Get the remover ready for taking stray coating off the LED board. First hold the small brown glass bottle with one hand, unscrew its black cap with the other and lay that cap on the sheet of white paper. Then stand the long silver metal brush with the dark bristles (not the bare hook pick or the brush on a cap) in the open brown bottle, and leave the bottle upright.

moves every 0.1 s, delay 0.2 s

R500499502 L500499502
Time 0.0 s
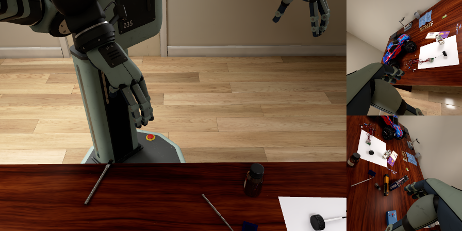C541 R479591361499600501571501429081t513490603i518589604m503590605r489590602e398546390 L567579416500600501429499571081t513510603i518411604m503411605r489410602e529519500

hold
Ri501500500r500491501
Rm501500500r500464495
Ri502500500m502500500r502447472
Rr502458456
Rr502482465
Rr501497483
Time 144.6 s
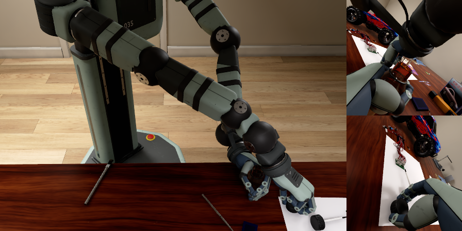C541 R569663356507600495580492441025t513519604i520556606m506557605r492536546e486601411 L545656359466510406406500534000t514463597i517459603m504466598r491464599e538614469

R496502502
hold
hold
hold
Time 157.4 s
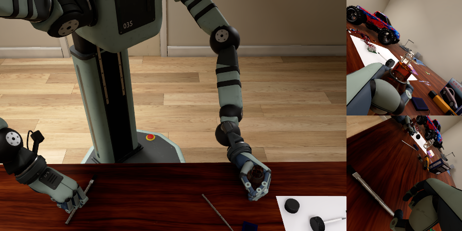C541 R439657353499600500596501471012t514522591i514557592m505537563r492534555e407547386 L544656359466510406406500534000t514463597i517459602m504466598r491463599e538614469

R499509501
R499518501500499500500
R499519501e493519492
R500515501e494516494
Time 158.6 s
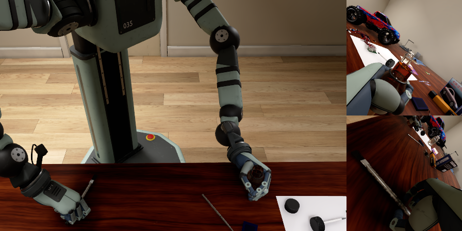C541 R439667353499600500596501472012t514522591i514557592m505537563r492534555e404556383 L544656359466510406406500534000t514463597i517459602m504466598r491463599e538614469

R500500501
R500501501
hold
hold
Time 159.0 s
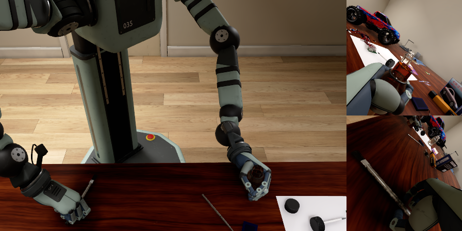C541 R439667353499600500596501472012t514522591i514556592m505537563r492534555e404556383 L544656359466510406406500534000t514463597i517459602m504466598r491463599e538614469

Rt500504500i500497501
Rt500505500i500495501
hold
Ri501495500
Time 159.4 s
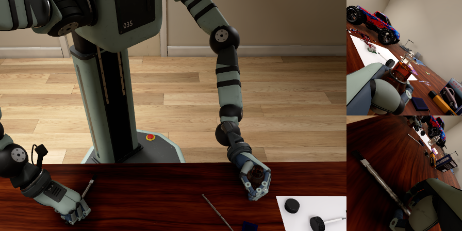C541 R439667353499600500596501472011t514523591i514556591m505537563r492534555e404556383 L544656359466510406406500534000t514463597i517459602m504466598r491463599e538614469

Ri501495500
Rt500501500i501495500
Rt500502500i500495500
R499500502t500503500i500496500
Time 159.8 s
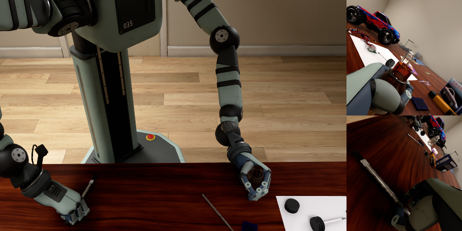C541 R439667353499600500596500472003t515527591i515549591m505537563r492534555e404556383 L544656359466510406406500534000t514463597i517459602m504466598r491463599e538614469

Rt500499500i500499500
Rt500501499i500499499m500500499
Rt501503498i501497498m500500497r500500498
hold
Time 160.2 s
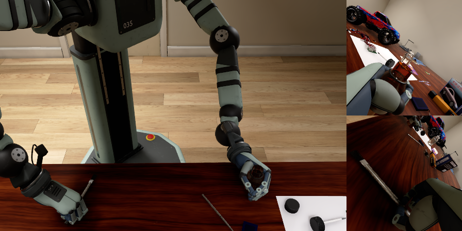C541 R439667353499600500596501472000t514529591i516546592m505537563r492534555e404556383 L544656359466510406406500534000t514463597i517459602m504466598r491463599e538614469

R500498502t501504499m500500497r500500497
R500494502i500497499m500500497
R500490501r500500498
R500488501i500496499m500500497r500500498
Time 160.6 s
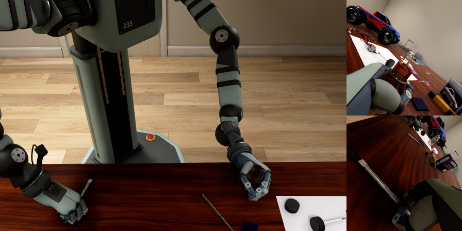C541 R439667353499600500596501472000t515529590i516545591m506537559r492534553e404556383 L544656359466510406406500534000t514463597i517459602m504466598r491463599e538614469

R500486501r500500498
R500483501
R501485501t500504498i501496498m500501498r500501498
R500492502
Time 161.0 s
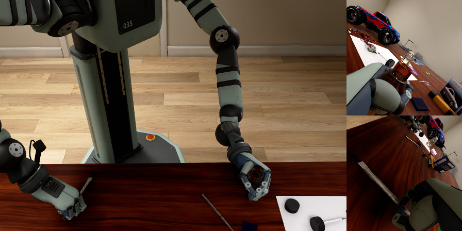C541 R439663353499600500596501472000t515529590i516545592m506537556r492534550e405552384 L544656359466510406406500534000t514463597i517459602m504466598r491463599e538614469

hold
hold
hold
R510487503496497498500t501506497i501494496r500501499 Lt505477487i498521488r500503498
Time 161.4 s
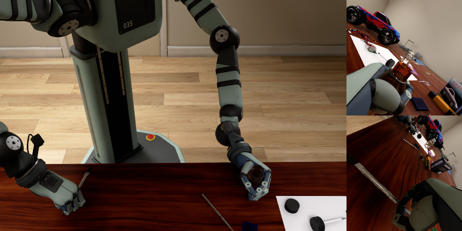C541 R439659353499600500596501472000t515529590i516545592m506538554r492535548e405549385 L544656359466510406406500534000t514463597i517459602m504466598r491463599e538614469

R521474506492493495500m500500499
R528464508489490494500t501507497i501493496
R532460508488489493500 Li498522487r500501500
R533458508487489492500
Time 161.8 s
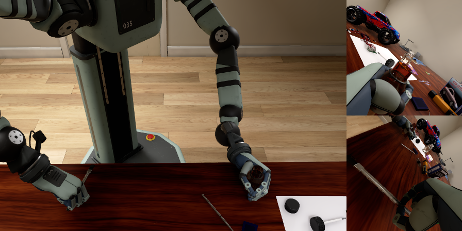C541 R443654354503600494597496477000t515529590i516545592m506538554r492535548e406546387 L544656359466510406406500534000t514463597i517459603m504466598r490464599e538614469

R533458508487489492500
R533459508487488492500e513481513
R534461508487488492500e515484511
R534466508487489492500
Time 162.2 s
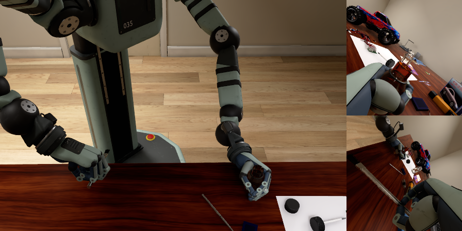C541 R458637356516596477598483495000t515529590i516545592m506538553r492536548e409535394 L544656359466510406406500534000t514463597i517459603m504466598r490464599e538614469

R533472508487489492500
R533479508487488492500
R533484507486488492500
R533489507487489492500
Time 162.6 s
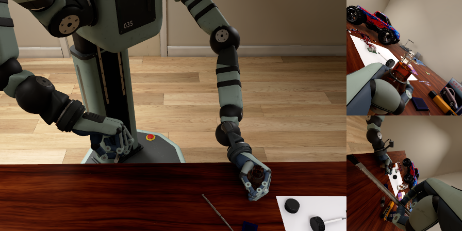C541 R473622358531588463595473516000t515529590i516545592m506538553r492536548e413530398 L544656359466510406406500534000t514463597i517459603m504466598r490464599e538614469

R533491507487489492500
R532492507487489492500
R532493507487489493500
R533493507486489492500
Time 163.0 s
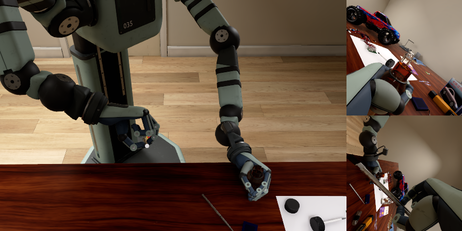C541 R488617360548575454587468538000t515529590i516545592m506538553r492536548e416533395 L544656359467510406406500534000t514463597i517459603m504466598r490464599e538614469

R533493507486489492500
R533493507487489492500
R533492507487488492500
R532493507487488493500
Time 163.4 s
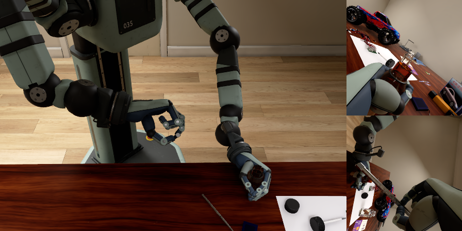C541 R503614362563559450575469558000t515529590i516545592m506538553r492536548e422538389 L544656359467510406406500534000t514463597i517459603m504466598r490464599e538614469

R532493507487489493500
R533493507487489492500
R533493506487489492500e520520491
R533493506487489492500e521521492
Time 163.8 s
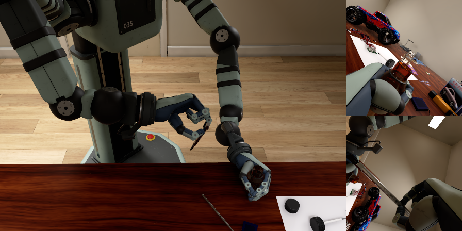C541 R518610365577542452560474575000t515529590i516545592m506538553r492536548e430544385 L544656359467510406406500534000t514463597i517459603m504466598r490464599e538614469

R533493506487489492500e524520495
R533493506486488492500e527522497
R533494506486488493500e526523498
R533500506487489493500
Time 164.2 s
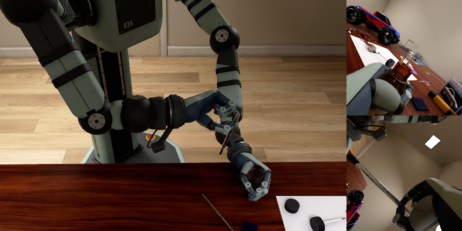C541 R533607367589524460544484588000t515529590i516545592m506538553r492536548e439552383 L544656359466510406406500534000t514463597i517459603m504466598r490464599e538614469

R530506505489490493500
R518515504493494495500
R506519502497498498500
R500513502
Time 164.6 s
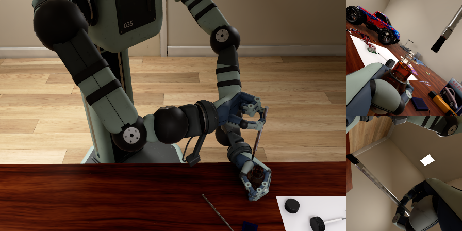C541 R548607369596507473527498596000t515529590i516545592m506538553r492536548e451564382 L544656359467510406406500534000t514463597i517459603m504466598r490464599e538614469

hold
hold
hold
hold
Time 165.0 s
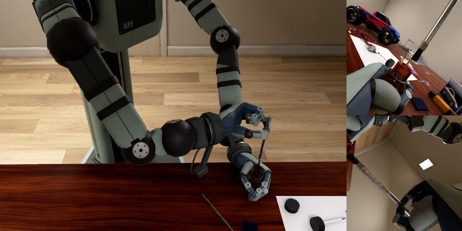C541 R549612369597505475525500597000t515529590i516545592m506538553r492536548e453570381 L544656359466510406406500534000t515463597i517459603m504466598r490464599e538614469

hold
hold
hold
hold
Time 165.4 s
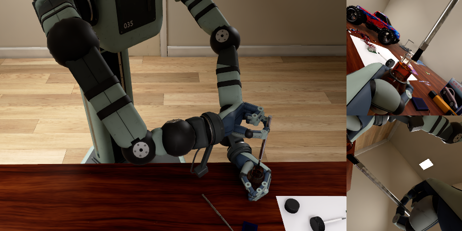C541 R549613369597505475525500597000t515529590i516545592m506538553r492536548e453570381 L544656359466510406406500534000t515463597i517459603m504466598r490464599e538614469

R501506505
R502515508
R501524507
R500528503
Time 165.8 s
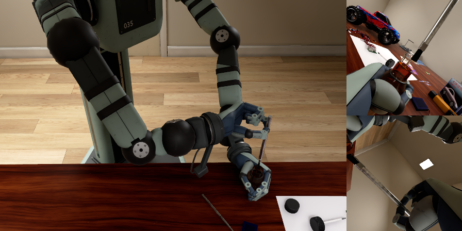C541 R549613369597505475525500597000t515529590i516545592m506538553r492536548e454570381 L544656359466510406406500534000t515463597i517459603m504466598r490464599e538614469

R499530501
R499528502 Lt503477487i498523486
R499524502 Lt504475485i498525485m500502500
R500518502 Lt505472483i496530483m501507499
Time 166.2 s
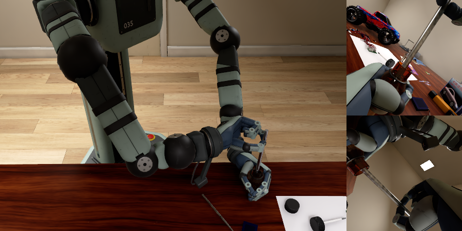C541 R550625370597505475525500597000t515529590i516545592m506538553r492536548e456580381 L544656359466510406406500534000t515463597i517459603m504466598r490464599e538614469

R500514502
R499511502t501506498i502492495r499501499 Li496532480m501507497
R499506502 Lt504471482i494537476m501506497
hold
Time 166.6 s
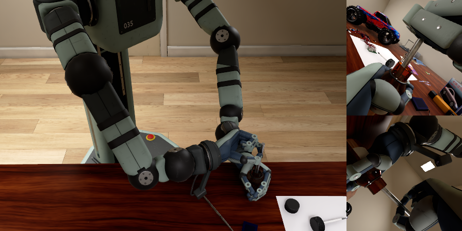C541 R550634370597505475525500597000t515529590i516545592m506538553r492536548e457589382 L544656359466510406406500534000t515463597i518453606m504470599r490464599e538614469

hold
Rt501505498i501495497 Lt504472484i495531482m500504498
Rt500502499i500498499 Lt502484496i497519492m499491504r499492503
Rt500499500i499500500 Lt499510506i500493501m497467508r498472506
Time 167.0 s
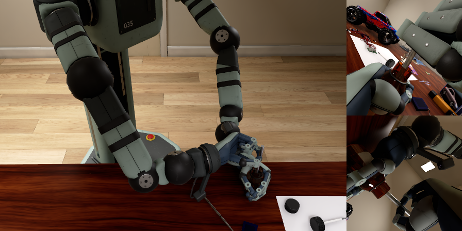C541 R550636370597505475525500597000t514529591i516544592m506538553r491537547e457590382 L544657359466510406406500534000t515463597i518457605m505471599r490464599e538614469

Ri499501500 Lt498536507i501469500m498453506r497462504
Rt500499500i500501500 Lt499537504i499467498m500459501r500469501
Rt500499500i500501500 Lt500534499i498468495r502484498
Rt500497500i500503500 Lt500514498i498488497r502489498
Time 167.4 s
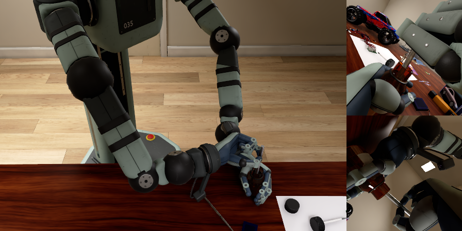C541 R550636370597505475525500597001t514528591i516545592m506538553r491537547e457590382 L544656359466510406406500534022t513477604i519443608m502442607r488439605e538614469

Rt500494500i499509500m500499503r500499502 Lt500502500i499499500m500497500
Rt500491500i499512500m500499506r500499504 Lt500496500
Rt500491500i498511499m500499506r500499504 Lt500497501r500499499
Rt500495500m500500505r501499505
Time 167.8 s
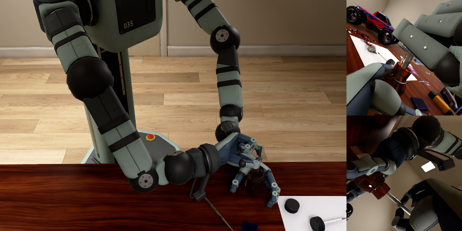C541 R550636370597505475525500597006t514525591i516549592m506537554r491536547e457590382 L544656359467510406406500534076t513506604i517416604m503419605r489419603e538614469

Rt500499500i499503500m500500504r501499504
Rr500499504
hold
R498499502
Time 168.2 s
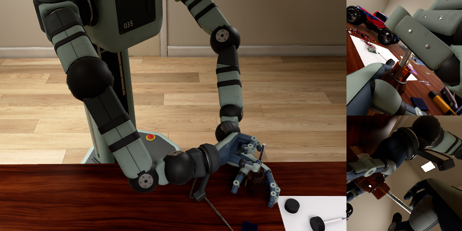C541 R550636370597505475525500597019t514517591i514560591m506536561r492535553e457590382 L544656359467510406406500534073t513504605i517418605m503418605r489418602e538614469

R492497503 Lt500499500
R484495504
R476493502e484485492
R472489499e478485490
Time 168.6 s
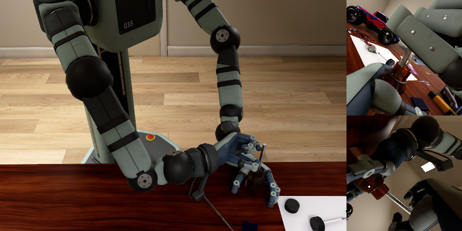C541 R548636371597505475525500597018t513518591i514561592m506536562r491534555e456589382 L545656359467510406406500534072t513503605i517418605m503418605r489418602e538614469

R470483492e472485489
R469479486499500500500e468485489 L500498503
R471480485 L502498509
R476483487 L505497517
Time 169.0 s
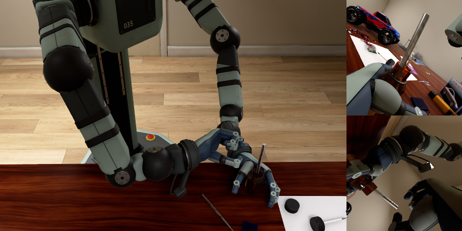C541 R537632369597505475525500597018t513518591i514561592m506536562r491534555e447581378 L544656359466510406406500534072t513503605i517418605m503418605r489418602e538614469

R487491494 L508496524
R496496499 L511494529
L512491536
L513487540
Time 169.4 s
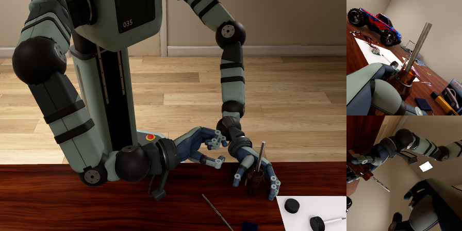C541 R527625364597505475525501597018t513518591i514561592m506536562r491534555e438576376 L546655365467510406406500534072t513503605i517418605m503418605r489418602e544610472

L514484541
L513482539
L511483534
L509486528
